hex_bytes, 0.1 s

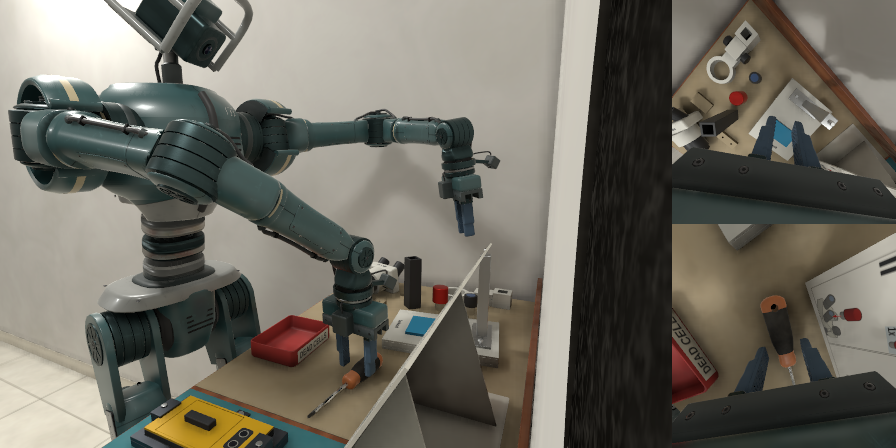R 31 380 670, 4 100 7, 79 1 -62, 45. L 284 178 871, 16 99 2, 7 1 -100, 23. Base. Camera 418, 0 18 98, 100 2 0

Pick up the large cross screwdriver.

7FD80084980080080096B800800800800800800C95800800800
